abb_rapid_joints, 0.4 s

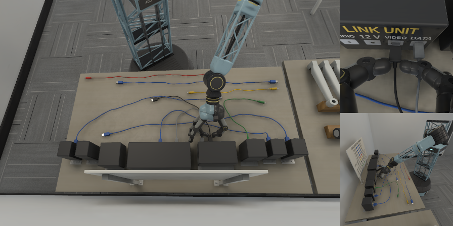R joints -36 78 -51 103 148 21 7, 845 -140 44, 57 -39 -72, -56 -83 1, 12, tips 0 -20 159, 30 94 176, 0 15 161, -30 95 176. Torso joints 569. Base. Camera 992 -383 976, -36 14 -92, 53 85 -7
MoveAbsJ [-35.8,77.9,-51.5,103.4,148.4,20.8,7.4], vmax, fine, tool0;
g_MoveTo 11.6;
Set_thumb [0.0,-20.0,159.2];
Set_index [30.3,94.0,176.2];
Set_middle [0.0,14.9,160.9];
Set_ring [-30.3,94.7,176.2];
Set_torso [568.8];
Set_base [0.0,0.0,0.0];

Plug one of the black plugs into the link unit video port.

MoveAbsJ [-36.8,80.4,-54.1,103.0,146.4,23.2,11.4], vmax, fine, tool0;
g_MoveTo 0.0;
Set_thumb [0.0,-3.6,148.8];
Set_index [30.3,93.5,176.7];
Set_middle [0.0,-10.1,144.9];
Set_ring [-30.3,94.6,176.3];
